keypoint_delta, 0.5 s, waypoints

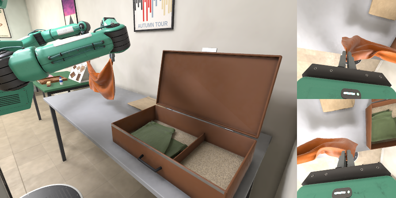R -234 117 1051, -1 100 0, 71 0 -71, 6. L -471 112 1286, 0 100 0, 71 1 -71, 6. Base. Camera 1345, 0 35 94, 100 1 0

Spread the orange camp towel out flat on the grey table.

R495499504500501502506501495 L495501504505500496499500503 B497617501
